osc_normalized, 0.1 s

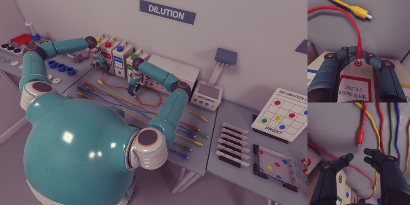R 468 62 48, -1 13 -99, -96 27 5, 24, tips 0 -21 145, 12 20 146, -12 20 147. L 545 353 59, 16 -12 -98, 0 99 -12, 8, tips 0 14 144, 12 -12 146, -12 -11 146. Base. Camera -150 -293 784, 61 20 -76, 41 -91 8

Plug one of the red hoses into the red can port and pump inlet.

[-0.009, -0.015, 0.038, -0.014, 0.000, -0.035, 0.62, 0.000, 0.000, 0.000, 0.000, 0.000, 0.000, 0.000, 0.000, 0.000, 0.000, 0.000, 0.000, 0.000, 0.000, 0.000, 1.00, 0.000, 0.000, 0.000, 0.000, 0.000, 0.000, 0.000, 0.000, 0.000, 0.000, 0.000, 0.000]
